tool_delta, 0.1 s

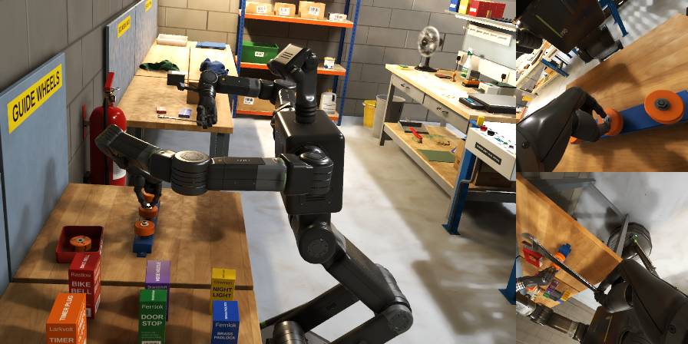R -144 558 1871, 10 0 -99, 0 100 0, 0, tips 15 40 123, 17 50 125, 6 45 63, -10 43 56, -22 42 51. L -259 704 1472, -1 100 2, -94 0 -34, 2, tips 16 -36 124, 16 -59 125, 7 -45 63, -10 -43 56, -22 -41 51. Base. Camera 782, 4 36 93, 100 -10 0

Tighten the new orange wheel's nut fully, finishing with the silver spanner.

R500500500500500500500t502530485i506470484m500500500r500499500l500500500 L500501500499502558498t499491497i501509497m500500500r500500500l500500500 B500500500
